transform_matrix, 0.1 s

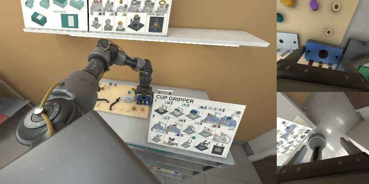R 528 -289 376, 0 0 -100, 0 -100 0, 110. L 534 400 29, -1 0 -100, 56 -83 0, 110. Base. Head 44 44. Camera 110 57 635, 52 49 -70, 69 -73 0
right matrix: 1.000 -0.001 -0.001 0.528 -0.001 -1.000 0.000 -0.289 -0.001 0.000 -1.000 0.376; gripper: 0.110
left matrix: 0.828 0.560 -0.005 0.534 0.560 -0.828 -0.002 0.400 -0.006 -0.001 -1.000 0.029; gripper: 0.110
base: 0.000 0.000 0.000
head: 0.759 0.769

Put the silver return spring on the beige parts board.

left matrix: 0.828 0.560 -0.004 0.534 0.560 -0.828 -0.002 0.400 -0.004 -0.001 -1.000 0.039
